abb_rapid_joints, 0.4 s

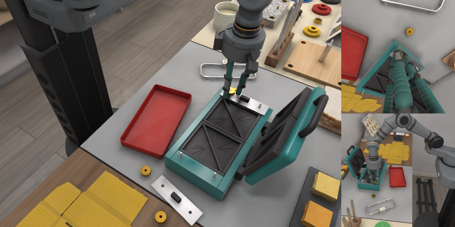R joints 27 -47 50 91 -12 46 -164, 593 68 87, 0 0 -100, 15 99 0, 33. Torso joints 803. Base. Camera 748 -508 647, -35 54 -77, 84 55 1
MoveAbsJ [27.1,-46.6,49.6,90.8,-11.8,46.0,-164.0], vmax, fine, tool0;
g_MoveTo 33.2;
Set_torso [803.1];
Set_base [0.0,0.0,0.0];

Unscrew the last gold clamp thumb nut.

MoveAbsJ [25.6,-44.7,49.1,91.9,-11.6,45.3,-133.9], vmax, fine, tool0;
